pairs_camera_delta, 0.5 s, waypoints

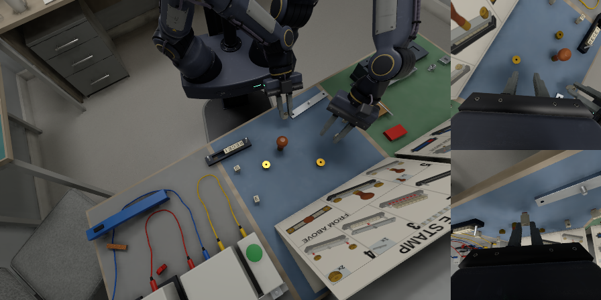R 201 -123 732, 23 87 44, 97 -23 -4, 17. L 307 -44 642, -24 64 73, -82 -54 20, 32. Camera 705, -12 -38 -92

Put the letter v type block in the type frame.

R: position x=-113 y=+13 z=-20 rotation rx=+7.4 ry=+17.4 rz=+26.5 grip=-7 | L: position x=+0 y=+0 z=+0
